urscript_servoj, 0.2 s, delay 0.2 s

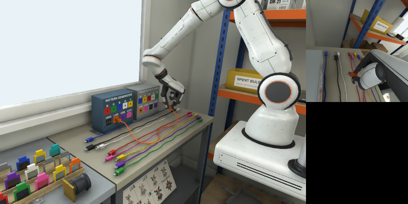R joints -3 27 107 -58 84 129, 546 -112 86, 13 -9 -99, -63 -78 -1, 0, tips 22 52 176, 24 83 178, 9 64 89, -15 61 79, -31 59 72. Torso joints 486. Base. Camera 6 783 427, 56 -77 -30, -79 -60 6
servoj([-0.0542, 0.4652, 1.8610, -1.0141, 1.4676, 2.2530])
rq_move(255)
set_thumb([0.022, 0.052, 0.176])
set_index([0.024, 0.083, 0.178])
set_middle([0.009, 0.064, 0.089])
set_ring([-0.015, 0.061, 0.079])
set_little([-0.031, 0.059, 0.072])
set_torso([0.486])
set_base([0.000, 0.000, 0.0000])

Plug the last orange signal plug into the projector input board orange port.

servoj([-0.1691, 0.3860, 1.9893, -1.0543, 1.3196, 2.2233])
set_thumb([0.025, 0.075, 0.167])
set_index([0.027, 0.059, 0.168])
set_middle([0.009, 0.065, 0.088])
set_base([0.000, 0.000, -0.0002])
